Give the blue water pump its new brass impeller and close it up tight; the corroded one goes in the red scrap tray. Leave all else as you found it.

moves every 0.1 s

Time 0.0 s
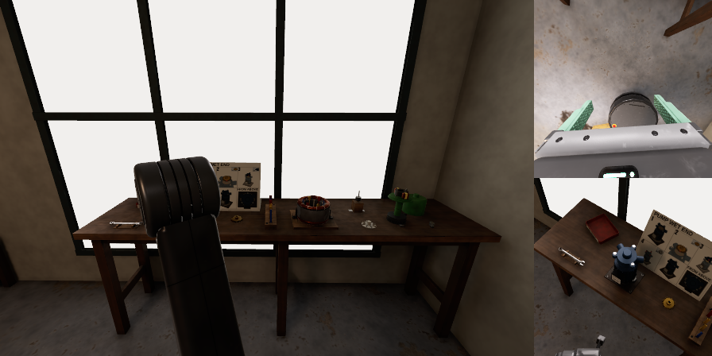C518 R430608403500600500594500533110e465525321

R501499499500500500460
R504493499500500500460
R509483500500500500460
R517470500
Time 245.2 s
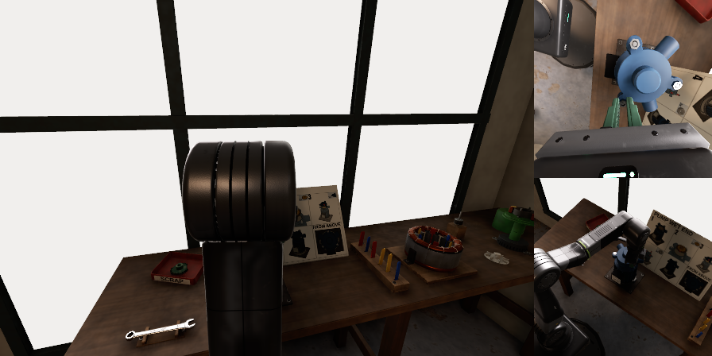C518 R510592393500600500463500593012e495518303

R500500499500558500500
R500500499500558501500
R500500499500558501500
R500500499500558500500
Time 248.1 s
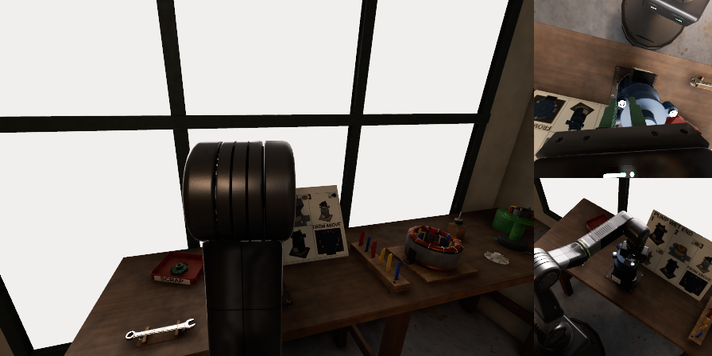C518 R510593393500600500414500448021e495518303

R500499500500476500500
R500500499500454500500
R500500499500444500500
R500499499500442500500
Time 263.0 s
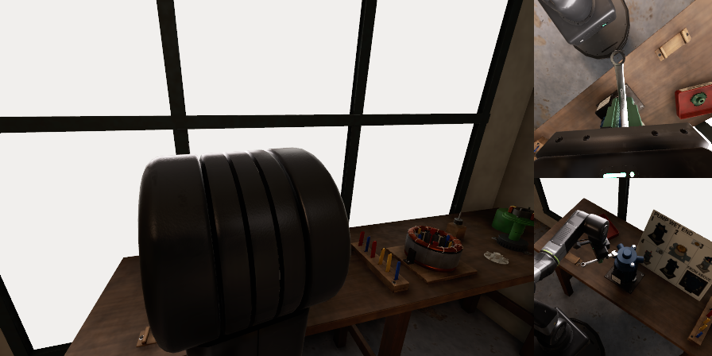C518 R480594370500600500407500537013e496516281

R488500506500520501500
R488500507500519501500
R488500508501520500500
R489500509501520500500
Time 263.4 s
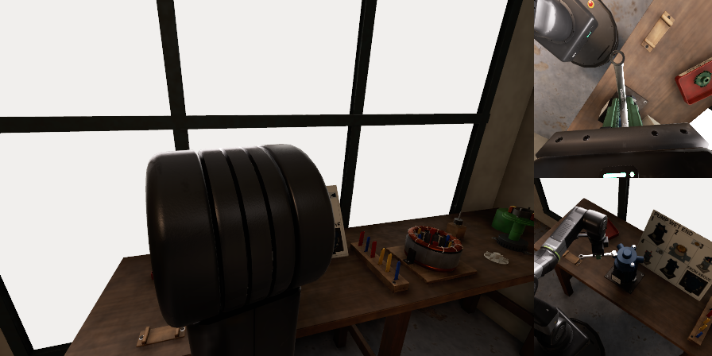C518 R476594372500600500419500558013e495516285

R489500510501520501500
R490500511501520501500
R490501512501520500500
R491501513501521500500
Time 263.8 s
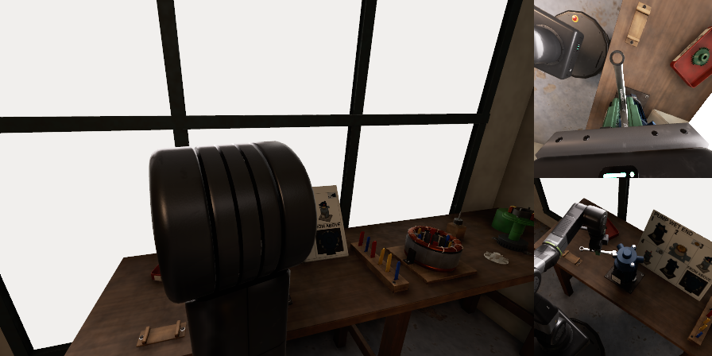C518 R472594376501600500441501581013e493516289

R492501513501521501500
R493501514501520501500
R494501515501521501500
R495501515501521501500
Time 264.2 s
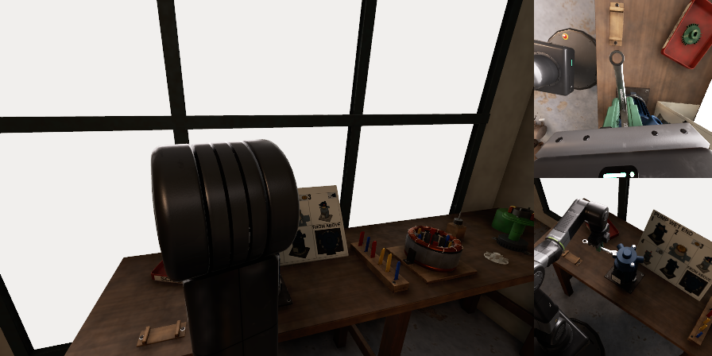C518 R469594381500600500466501594013e491516293

R496501516501521500500
R497501516501521500500
R498501517501522501500
R499501517501522501500
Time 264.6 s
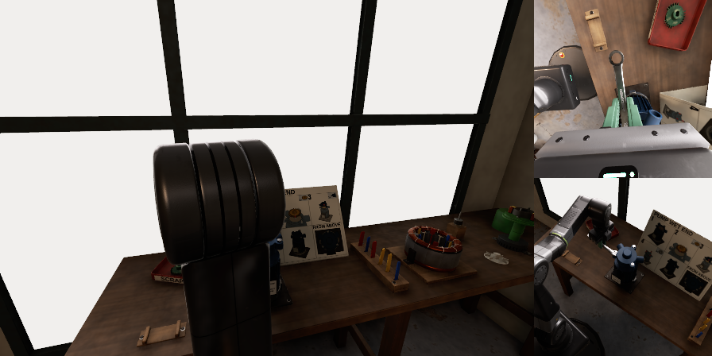C518 R468594386501600499493501600013e489517298

R500501518501522501500
R501501518502522500500
R502501518502522500500
R504501518502522500500
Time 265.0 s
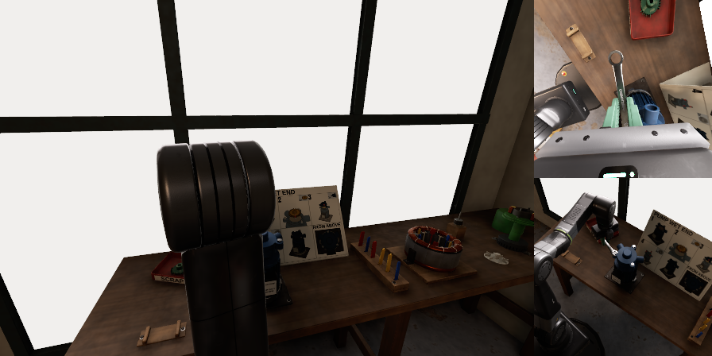C518 R468594391500600499521501598013e487518303

R505501518502522500500
R506501518502522500500
R507501518502522500500
R509501518502523500500
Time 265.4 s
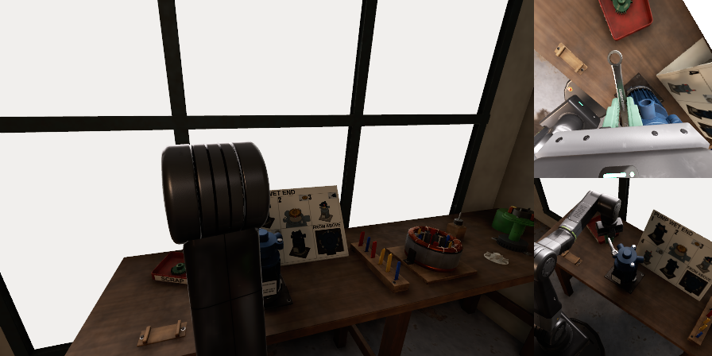C518 R470594396500600498547501588014e487519308

R510501518502523500500
R511501517502523500500
R513501517502523499500
R514501516502523499500
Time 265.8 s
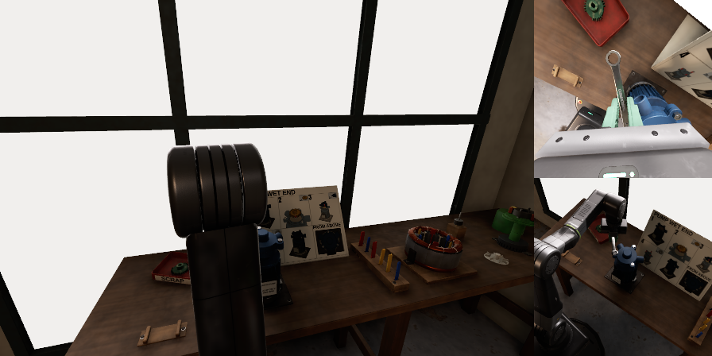C518 R466598402499600498570502571014e481524313

R515501515503522499500
R513501512503515499500
hold
hold
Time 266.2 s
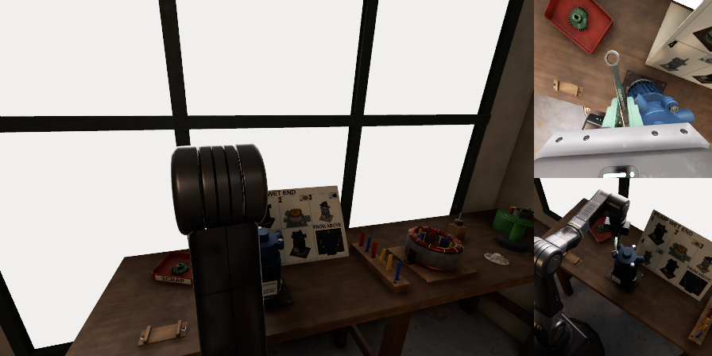C518 R468598404498600499581502559015e481524315

hold
R502501502502491498500
R496501498502480498500
R496500496501485499500
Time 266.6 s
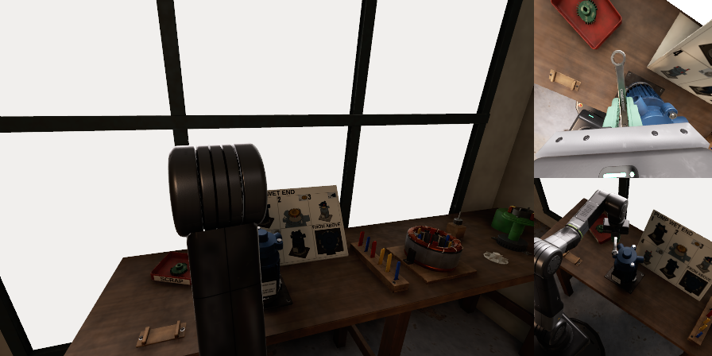C518 R472594400500600499569501572013e486520311

R498499499
R495498504
R489495507
R492488505501497500500
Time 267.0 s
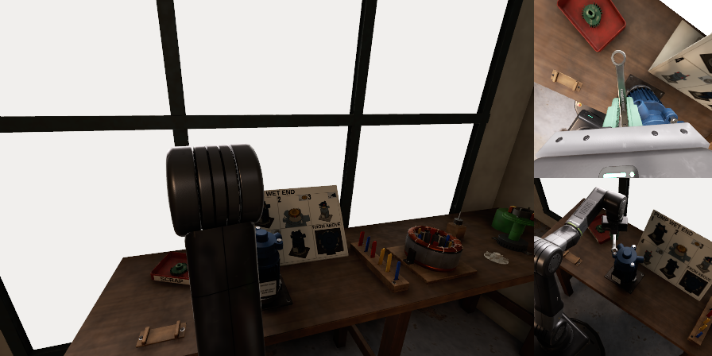C518 R469593402500600500568500573013e485520312

R498481504501492500500
R502476511500482500500
R503479522500471500500
R504500525500466500500
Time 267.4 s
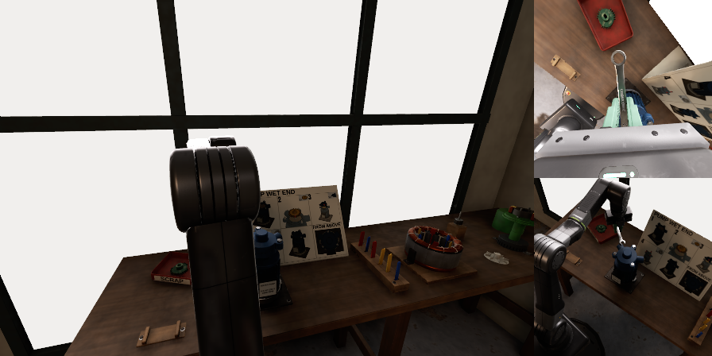C518 R469585407500600500547500588013e484521316

R504520520500469500500
R502524511500480500500
R501518503501490500500
R500509499
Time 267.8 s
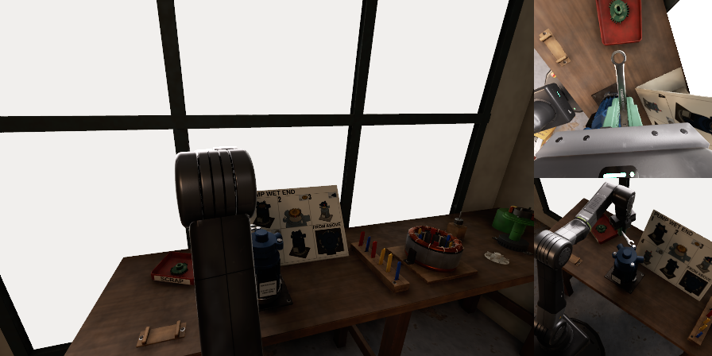C518 R470594413500600500516500599013e483523322

hold
hold
hold
R505500499
R510500499
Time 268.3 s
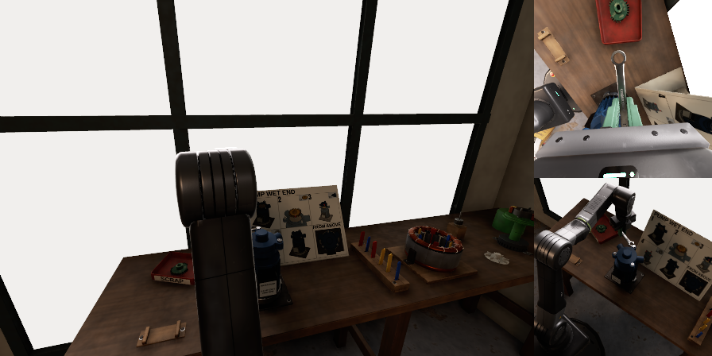C518 R472594413500600500516500599013e483523322

R512499500
R513499500
R507499500
hold
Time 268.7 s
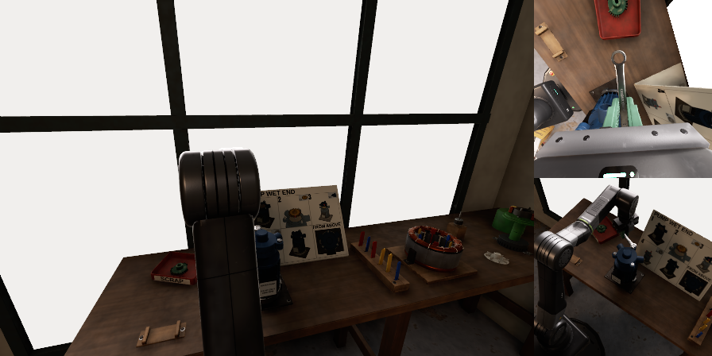C518 R475594413500600500516500599013e484523322

R501499499
hold
R501499500500501499500
R502499504500507499500
R503499509500515500500
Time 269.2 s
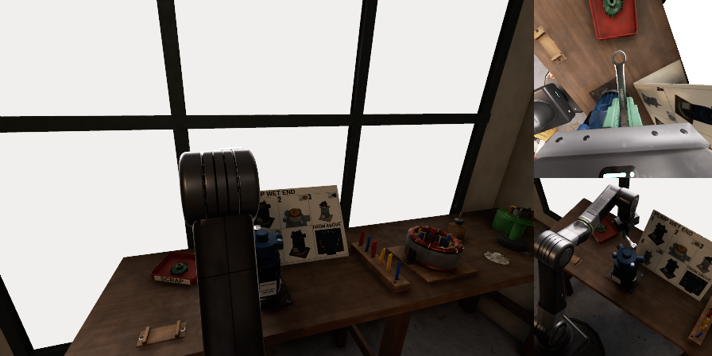C518 R475594415500600500523500597013e484524323

R504499511500518500500
R505499512501519500500
R506499511501519500500
R507499511501519500500
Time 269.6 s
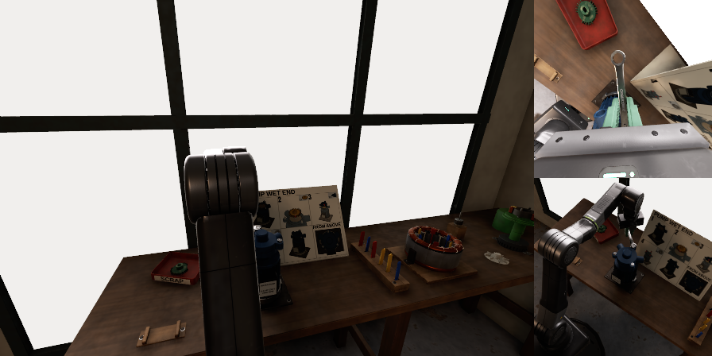C518 R477594419500600499549501587013e484526327

R508499511501519500500
R509499511501520500500
R510499510501520500500
R510499509501520500500
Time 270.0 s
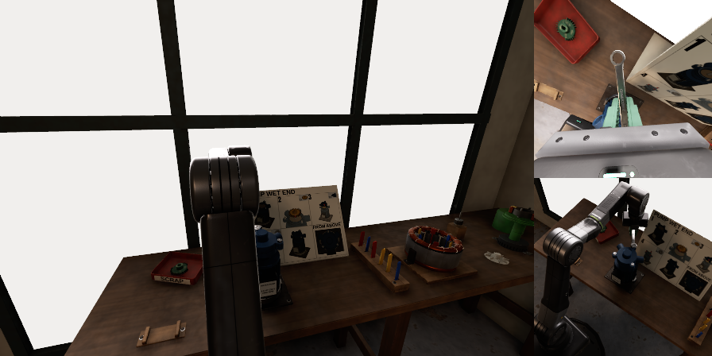C518 R480594424500600499572501570013e484527331

R511499509501520500500
R512499508501520500500
R513499507501520500500
R514499507501521500500
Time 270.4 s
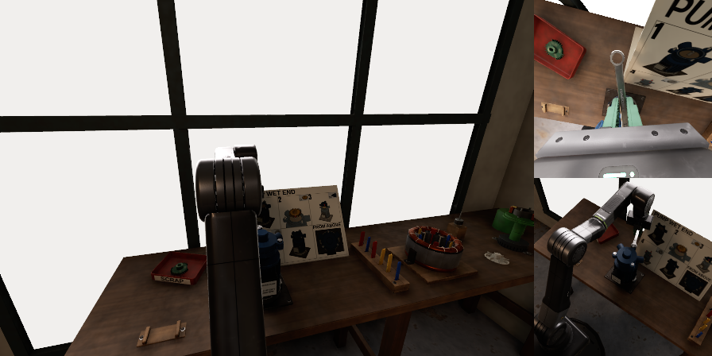C518 R484594427499600499588501548013e485529334

R514499506501521499500
R515499505501521499500
R515499504501522499500
R516499503501522499500
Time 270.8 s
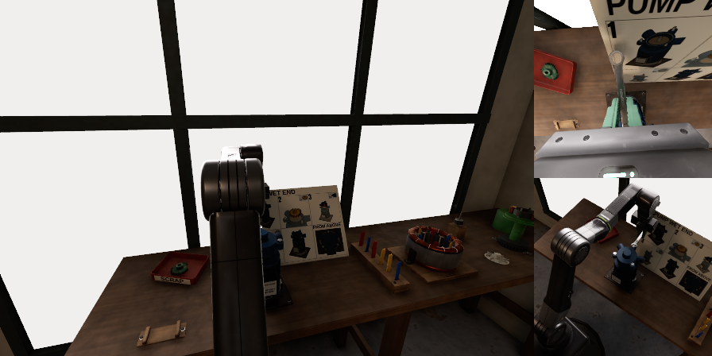C518 R489594429500600499598501522013e487530336

R516499502501522499500
R517499501501522499500
R517499500501522499500
R518499499500522499500
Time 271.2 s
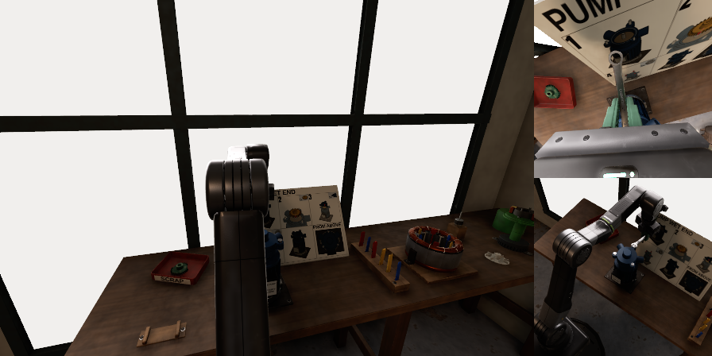C518 R494594429499600500600501494013e489530337

R518499497500522499500
R518499496500523499500
R518499495500523499500
R518499493500523499500
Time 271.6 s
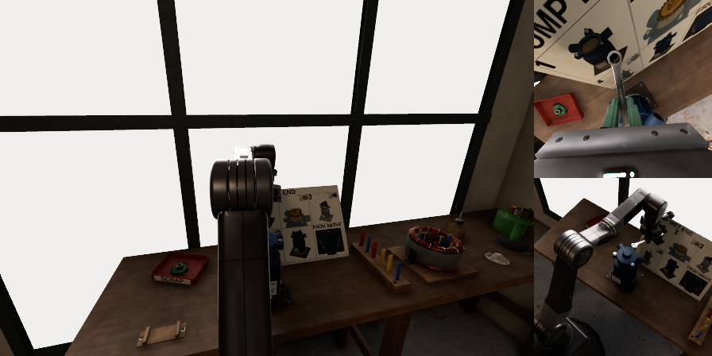C518 R499594429499600500594501466014e491530336

R518499492500523499500
R518499491500523498500
R518499489499523498500
R518499488499523499500
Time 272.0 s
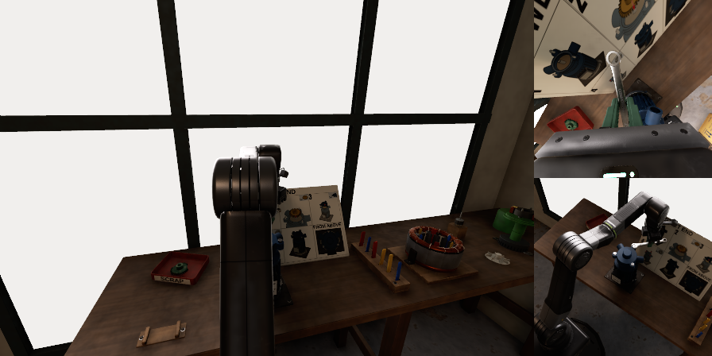C518 R503594427499600501583501444014e493528334

R517499486499522499500
R516499485499522498500
R515499484498523498500
R515499483498523499500
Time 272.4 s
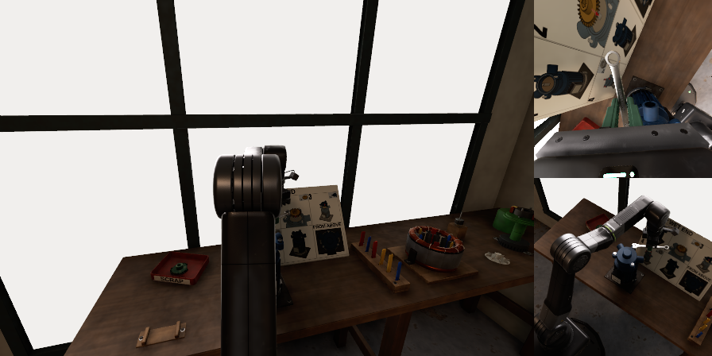C518 R505597424499600502565502424014e494530331

R514499482498523499500
R512499481497521499500
R509499484497514498500
hold
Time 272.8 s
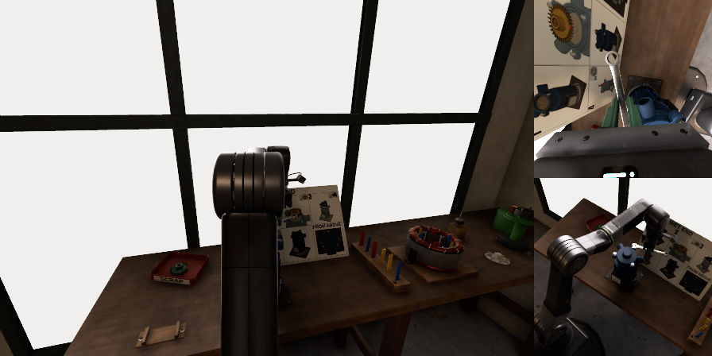C518 R507597421499600503545503411015e495528327

R505499489497504499500
hold
R505499491497502499500
R501499497496491499500
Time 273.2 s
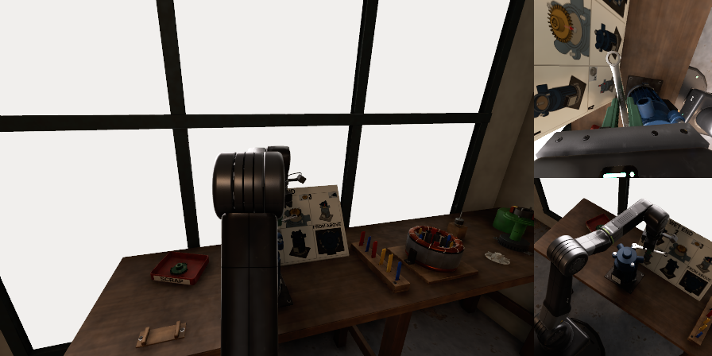C518 R508597421499600503546503411014e495528327

R497499503497482499500
R496500504498486499500
R499500502
R505499505
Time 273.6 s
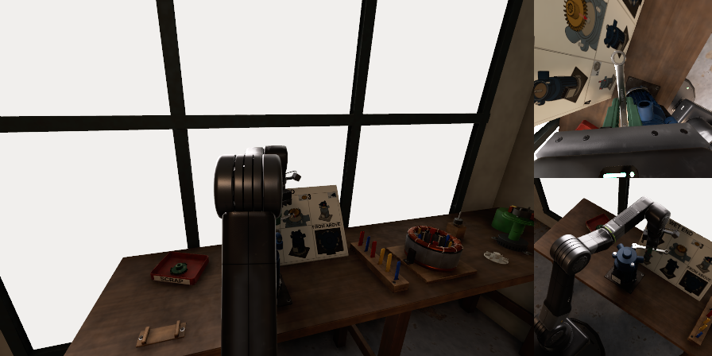C518 R509594423500600500559500420013e494527331

R509495509500499500500
R507488507500497500500
R504481500500493500500
R506476488500482500500
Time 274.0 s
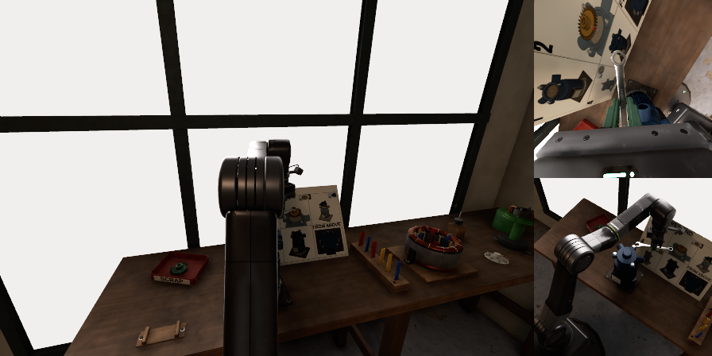C518 R511588424500600500566500425013e495528334

R510478478500470500500
R512498476500466500500
R510519480500468500500
R506525489500479500500
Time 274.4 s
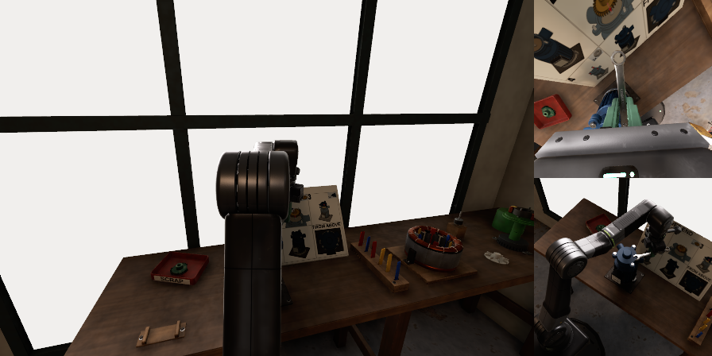C518 R516589417500600500591500459013e496524326

R502518495500490500500
R500509498
R499502499
hold
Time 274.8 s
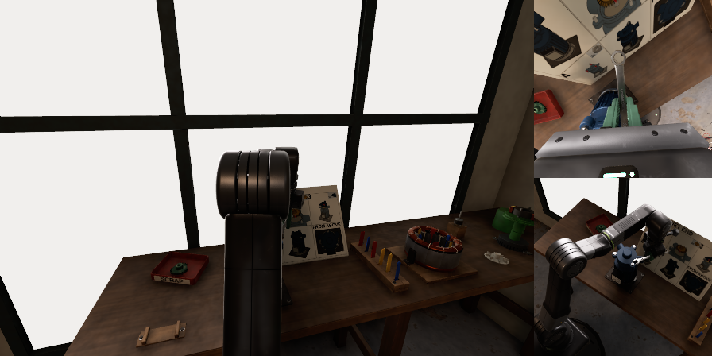C518 R516594416500600500595500467013e496524326

hold
R500499499
hold
hold
R500498498
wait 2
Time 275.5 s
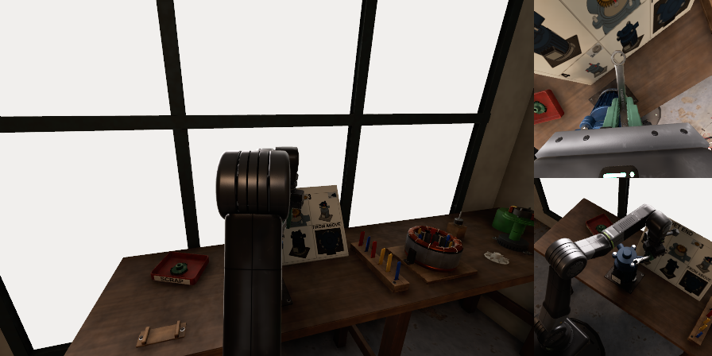C518 R516594415500600500595500467013e496524325

hold
R499500495
R499500490
R499499488
R499499488
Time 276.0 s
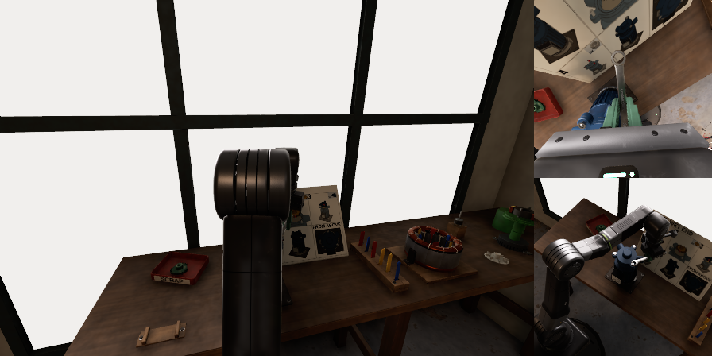C518 R516594412500600500594500467013e496523322

hold
R499499497
hold
hold
